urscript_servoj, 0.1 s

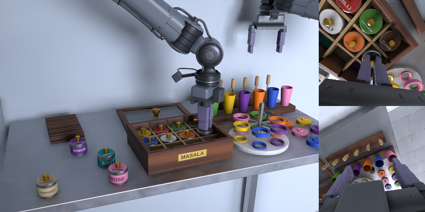R joints 10 2 -45 104 21 -112 24, 377 -5 217, 0 0 -100, 0 -100 0, 94. L joints -6 67 -72 124 -19 -56 -30, 80 265 70, 0 0 -100, 78 -63 0, 12. Torso joints 757. Base. Camera -786 469 479, 92 -8 -37, -8 -100 0
servoj([0.1671, 0.0262, -0.7772, 1.8236, 0.3738, -1.9495, 0.4185]) # right
rq_move(0) # right
servoj([-0.1055, 1.1652, -1.2615, 2.1614, -0.3284, -0.9732, -0.5292]) # left
rq_move(223) # left
set_torso([0.757])
set_base([0.000, 0.000, 0.0000])

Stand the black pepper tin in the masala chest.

servoj([-0.1055, 1.1456, -1.2680, 2.1273, -0.3072, -0.9610, -0.5521]) # left
rq_move(196) # left
